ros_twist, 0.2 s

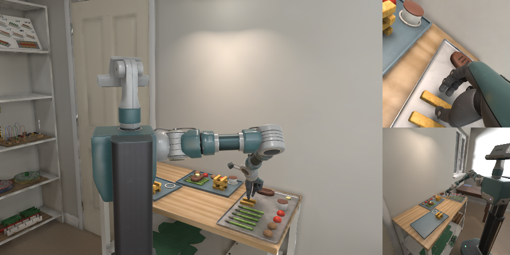R 307 -611 42, 3 2 -100, 71 -70 0, 24, tips 14 27 125, 24 66 126, 7 67 126, -10 40 66, -21 39 59. Base. Camera -922 28 691, 95 -24 -22, -24 -97 3

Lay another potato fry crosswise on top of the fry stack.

twist: {linear: {x: 0.003, y: 0.008, z: -0.020}, angular: {x: 0.00, y: 0.00, z: 0.00}}
gripper: {position: 0.024}
thumb: {thumb_x: 0.000, thumb_y: 0.000, thumb_z: 0.000}
index: {index_x: 0.000, index_y: 0.000, index_z: 0.000}
middle: {middle_x: 0.000, middle_y: 0.000, middle_z: 0.000}
ring: {ring_x: 0.000, ring_y: 0.000, ring_z: 0.000}
little: {little_x: 0.000, little_y: 0.000, little_z: 0.000}
cmd_vel: {linear: {x: 0.000, y: 0.000}, angular: {z: 0.00}}
